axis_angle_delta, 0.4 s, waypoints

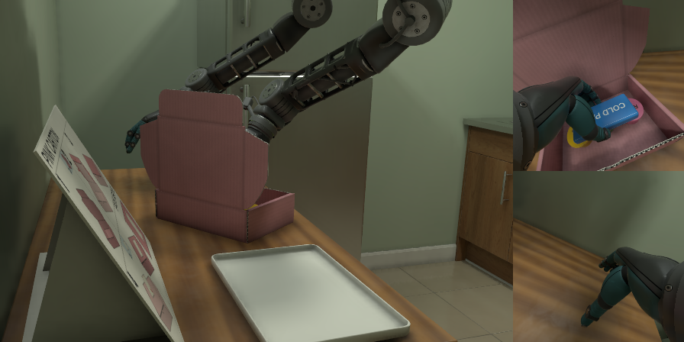R 202 -334 96, 21 15 -97, 97 -17 18, 96, tips 15 -12 123, 21 106 124, 4 106 125, -13 107 122. L 109 -18 73, 15 -25 -96, -84 -54 0, 53, tips 15 -12 124, 21 -80 125, 4 -80 125, -12 -80 121. Base. Camera 457 1029 365, -36 -90 -23, -93 37 2

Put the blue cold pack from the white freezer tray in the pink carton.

right position: 0.0 0.0 0.0
left position: 0.2 0.2 -1.9; rotation: -0.62 0.71 0.34 0.1; gripper: 6.2; thumb: 0.0 0.6 0.0; index: 0.0 -0.6 0.0; middle: 0.0 -0.6 0.0; ring: 0.0 -0.6 0.0
base: 0.0 0.0 0.0
